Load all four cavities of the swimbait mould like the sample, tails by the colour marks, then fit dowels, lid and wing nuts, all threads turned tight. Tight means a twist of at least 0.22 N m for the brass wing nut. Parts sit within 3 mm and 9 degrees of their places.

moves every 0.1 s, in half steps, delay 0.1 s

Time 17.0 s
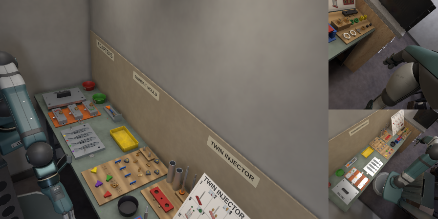C535 R441707377500600500563500423096t515488623i521606624m504606625e370615458

hold
Rm500498500
Ri498500500m500481499
Ri496500500m500456485
Ri495500500m501445462
Rm502460457
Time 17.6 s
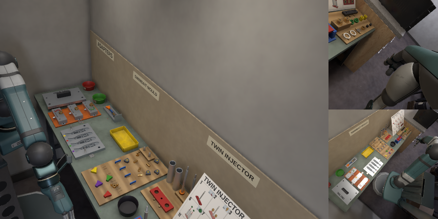C535 R441707377500600500563500423085t515488623i518605624m504571617e370615458

Ri498500500m502483470
hold
Rm500499494
Rt500501500i500499500m500500495
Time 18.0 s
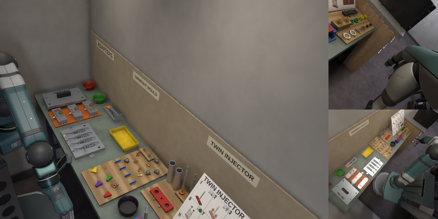C535 R441707377500600500563500423071t515488623i516605624m506543579e370615458

R512508516498494502500t500512501i500489501
R529522539495482503500t500513501i500487501
R548536563491470506500t500514501i500485501
R562544581487462507500t500513500i500486500
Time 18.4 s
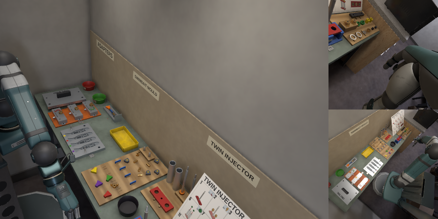C535 R444711382498600497570499428054t515499624i516593625m506543574e371615459

R571550591485458507500t500513500i500487500
R571552595485458507500t500513500i500488500
R572554597485456507500t500511500i500488500
R572554597485456507500t500510500i500495500
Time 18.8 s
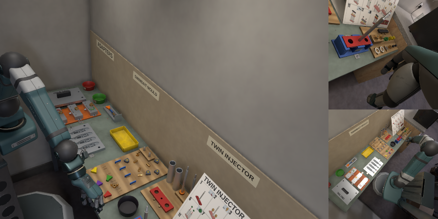C535 R458721400495599485588498453030t515515625i516576625m506543574e378617462

R574552599485458505500t500507500i500495500
R572552599485458505500t500504499i500492499m500500499
R570552598484458503500t502522494i503474492m500500497
R567550594484460503500t501509498i501491498m500500499
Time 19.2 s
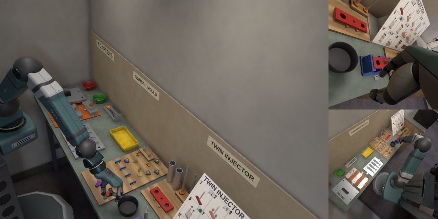C535 R473732419496596473599499483016t515524624i516566625m506543574e388621467

R558542582486466503500t500496501i499509502m500500501
R546532564490474500500m500500502
R529520541494484499500t499492502
R512508520
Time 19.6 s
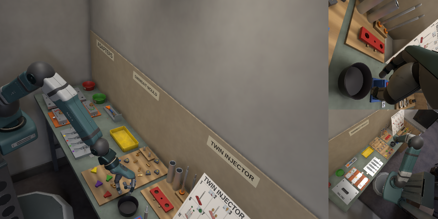C535 R485740433502593464600500506015t516526624i516568625m506543574e397627471

hold
hold
R500500502500500500500
B500500502
B499500508
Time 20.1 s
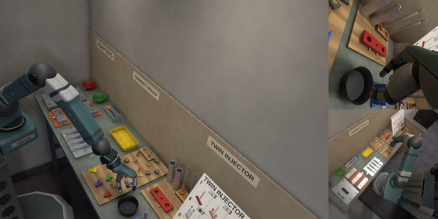C535 R485741435503593463600500507017t515524624i516570625m506543574e398628472

B497500517
B495500526
B494500534
R500500502 B494500541
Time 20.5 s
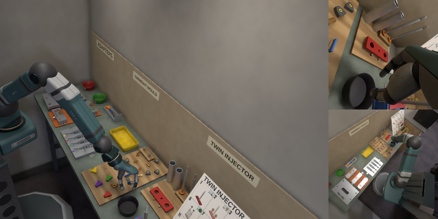C535 R487741441504593463599500512017t515524624i516570625m506543574e398628474

B492500549
B491500555
B490499562
B489499568
